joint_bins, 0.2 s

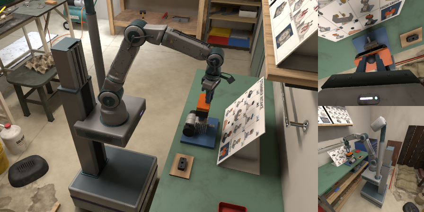R joints -12 19 -9 89 3 72 -162, 561 41 227, 0 0 -100, -27 -96 0, 26. Torso joints 382. Base. Camera 621 -967 987, -23 74 -63, 96 30 0

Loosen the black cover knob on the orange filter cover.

128 127 128 129 128 126 128 96 128 128 128 128
